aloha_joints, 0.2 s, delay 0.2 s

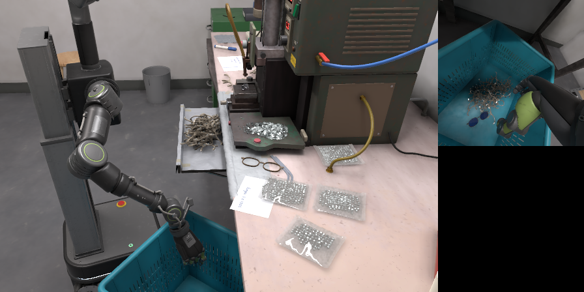R joints 114 117 27 92 -126 -36 66, 254 -489 480, -6 31 -95, 45 -84 -30, 45, tips 16 9 110, 17 91 108, 7 50 71, -12 46 63, -26 44 58. Torso joints 580. Camera 37 -1323 1488, 30 79 -54, 94 -35 0
[1.986, 2.047, 0.479, 1.612, -2.206, -0.624, 1.155, 0.54, 0.016, 0.009, 0.110, 0.017, 0.091, 0.108, 0.007, 0.050, 0.071, -0.012, 0.046, 0.063, -0.026, 0.044, 0.058, 0.580]

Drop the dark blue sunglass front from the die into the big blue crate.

[1.821, 2.172, 0.809, 1.800, -2.142, -0.809, 1.041, 0.54, 0.017, 0.009, 0.110, 0.017, 0.091, 0.108, 0.007, 0.050, 0.070, -0.012, 0.046, 0.064, -0.026, 0.044, 0.058, 0.579]
